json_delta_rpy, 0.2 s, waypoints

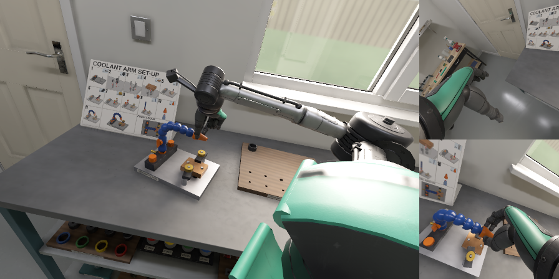R 434 -491 184, 19 3 -98, 23 -97 1, 18, tips 13 29 124, 23 64 125, 6 62 124, -10 43 57, -21 41 52. L 554 -38 489, 0 0 -100, -100 0 0, 96, tips 15 12 123, 21 -106 124, 4 -106 125, -13 -107 122, -28 -104 102. Base. Head -53 26. Camera 134 -74 487, 45 -72 -53, -79 -60 14

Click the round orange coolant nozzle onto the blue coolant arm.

{"right": {"position": {"x": 2.5, "y": 0.2, "z": -0.5}, "rotation": {"roll": 0.1, "pitch": -0.2, "yaw": 0.2}, "grip": 0.16, "thumb": {"thumb_x": 0.0, "thumb_y": 0.8, "thumb_z": 0.1}, "index": {"index_x": -1.0, "index_y": 0.0, "index_z": 0.0}, "middle": {"middle_x": 0.0, "middle_y": -0.1, "middle_z": -0.1}, "ring": {"ring_x": -0.1, "ring_y": 0.1, "ring_z": 0.1}, "little": {"little_x": 0.0, "little_y": 0.7, "little_z": -0.7}}, "left": {"position": {"x": 1.8, "y": -0.1, "z": -1.0}, "rotation": {"roll": 0.0, "pitch": 0.1, "yaw": 0.0}}}
